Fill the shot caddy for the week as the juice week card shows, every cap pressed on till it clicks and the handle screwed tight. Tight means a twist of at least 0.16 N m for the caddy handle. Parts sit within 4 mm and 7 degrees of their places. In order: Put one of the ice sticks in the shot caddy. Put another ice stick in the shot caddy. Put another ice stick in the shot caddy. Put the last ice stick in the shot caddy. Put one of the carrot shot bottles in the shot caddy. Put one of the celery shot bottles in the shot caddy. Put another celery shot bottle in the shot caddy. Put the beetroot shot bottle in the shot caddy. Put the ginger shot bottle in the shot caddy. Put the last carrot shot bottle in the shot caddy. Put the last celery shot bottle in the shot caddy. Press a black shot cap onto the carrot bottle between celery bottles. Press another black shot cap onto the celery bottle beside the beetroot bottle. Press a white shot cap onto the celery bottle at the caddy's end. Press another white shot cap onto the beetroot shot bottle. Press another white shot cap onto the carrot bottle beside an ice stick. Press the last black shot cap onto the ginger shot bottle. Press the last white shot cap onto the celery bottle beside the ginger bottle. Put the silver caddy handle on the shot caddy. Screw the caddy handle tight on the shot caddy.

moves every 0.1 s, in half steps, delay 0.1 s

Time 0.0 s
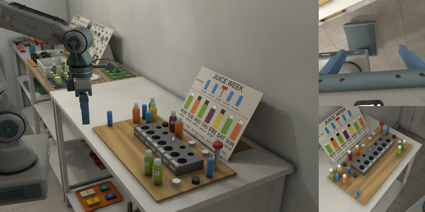C523 R444615498500600499525500403110e359539510

hold
B503500506
B512500520
B524501540
B534502556
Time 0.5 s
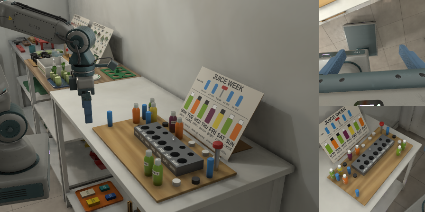C523 R449615503500600500530500405110e363539512

R504502505 B539502564
B538502562
B532502553
B523501538
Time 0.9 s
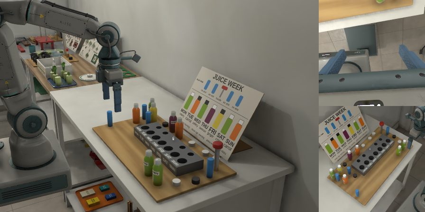C523 R466616526500600499546500411110e379539518

R497498497 B511500517
hold
R498498494
hold
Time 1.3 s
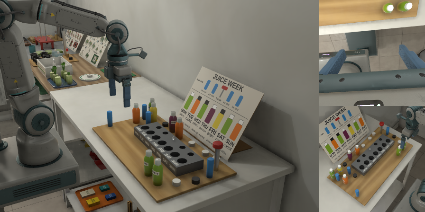C523 R467615529500600499549500413110e381539519

hold
hold
hold
hold
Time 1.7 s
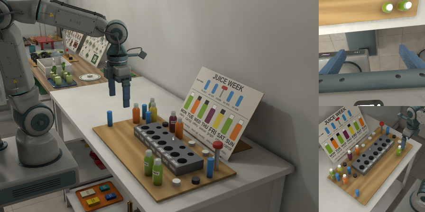C523 R468615529500600499549500413110e381539519

R507496501
R519492503497500499500
R531486506494502496500e522494532
R544484507492502497500e532492545
R556484509492502497500e546494552
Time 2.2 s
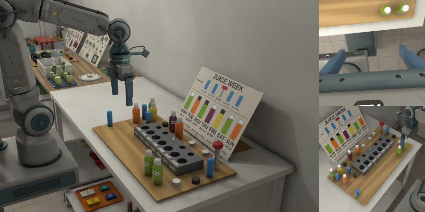C523 R472613530501600497548497412110e386538525

R568488512492500497500e559498551
R577494513
R582502513497500499500
R583510510500500500500e584508527
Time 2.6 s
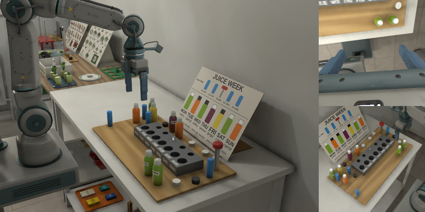C523 R484612532502600493548493413110e395537532

R581518506501500502500e585512516
R574522501505500502500e581516502
R567524499507498501500e570518496
R554522499509498501500e556518489
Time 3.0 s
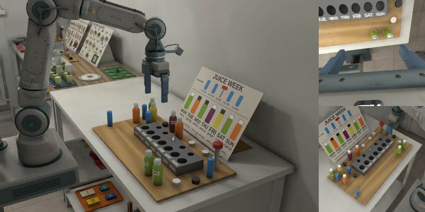C523 R503616533500600495548496412110e416541536

R540516498507500501500e543514488
R527510497504500500500
R513506499
R502502499
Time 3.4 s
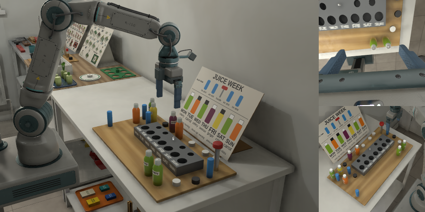C523 R510619533500600500549500413110e423543534

hold
hold
R504504498500500500460
R519518494502500499460
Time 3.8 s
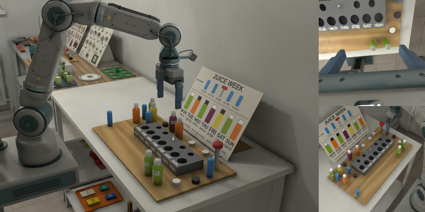C523 R510619533500600500549500413110e423543534

R538538486502500499460
R559560479502500499474
R572572475500500500500
R580578472
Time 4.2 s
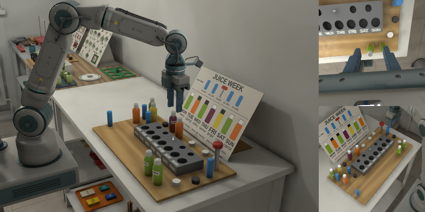C523 R519628530500600501549501413044e435548533

R581578470
R581576470
R581576472499498498500
R578578473
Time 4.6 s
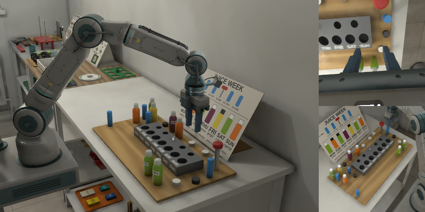C523 R535644523500600501549501413044e453561530

R568576475
R546566485
R523552492
R506528499
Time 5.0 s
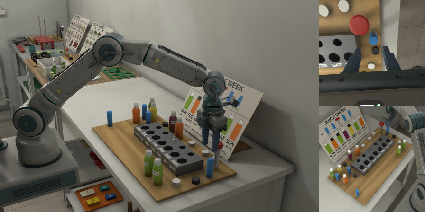C523 R547659519500600501549501413044e464572528

R500510500
hold
hold
R497510499
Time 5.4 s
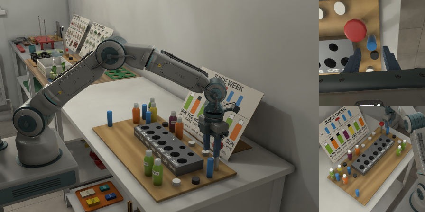C523 R547661519500600501549501413044e464573528

R497522499
R497538499
R500546500
R500540500
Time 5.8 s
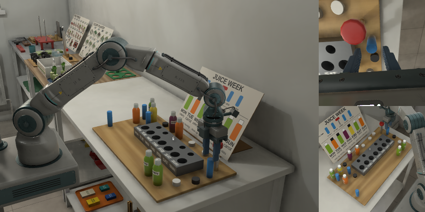C523 R547668519500600501549501413044e465574528

R500526500
R500512500
hold
hold
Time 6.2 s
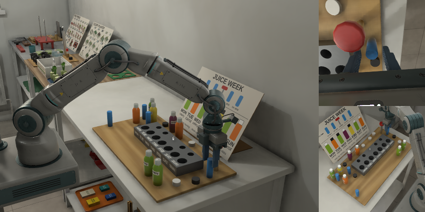C523 R547672519500600501549501413044e466576528

hold
R500500500500500500460
R500500500500500500460
R500500500500500500460
hold
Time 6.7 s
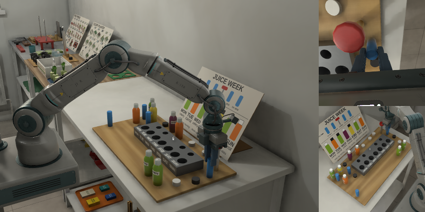C523 R547672519500600501549501413023e467576528

R498496501
R496478502
R494456507
R484438524
R471434545
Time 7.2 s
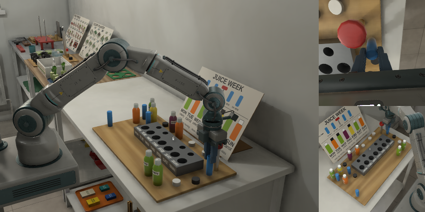C523 R546666520501600501549501413023e463572529

R459444566
R450458576
R448478577
R454494570
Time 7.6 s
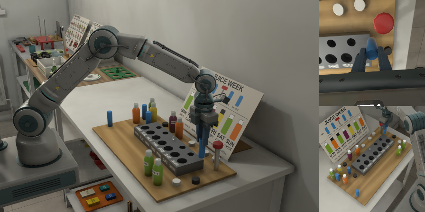C523 R538655533501600501549500413023e454562535

R470514546
R486524523
R497520508
R499508503
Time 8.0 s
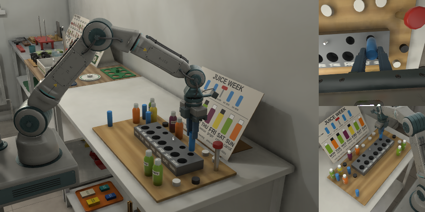C523 R532658542500600501549500413023e452560538

hold
hold
hold
hold
R499508498
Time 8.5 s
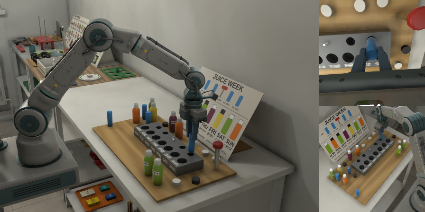C523 R532659542500600501549500413023e452560538

R497516499
R497520499
R500518500
R502520499
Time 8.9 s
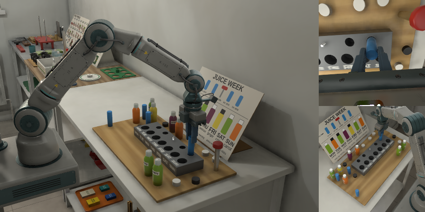C523 R532662542500600501549501413023e453561538

R500526500
R500532500
R500534500
R500528500
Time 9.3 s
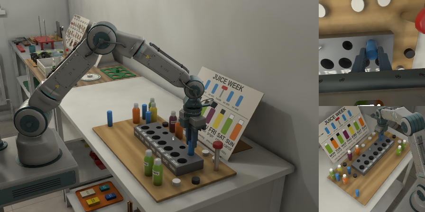C523 R532668542500600501549501413023e456563538

R500518500
hold
R500506500
hold
hold
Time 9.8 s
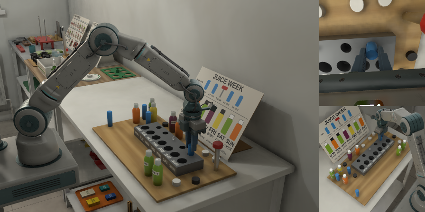C523 R532670542500600501549500413023e456564538

R500506500500500500519
hold
hold
hold
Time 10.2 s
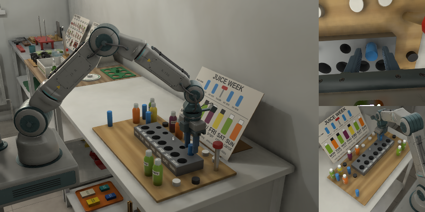C523 R532671542500600501549500413042e457564538

R499486503
R496464506
R488444523
R476436545
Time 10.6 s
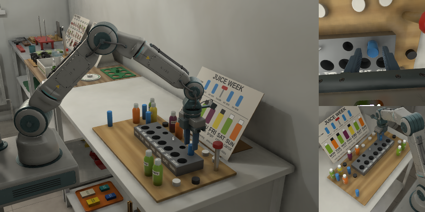C523 R531665544501600501549500413042e453561539

R462444569
R454458585
R449474594
R449482598
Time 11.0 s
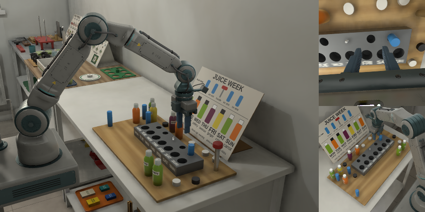C523 R522655560501600500549500413042e445555545

R449488598
R447492599
R447496599
R449498598
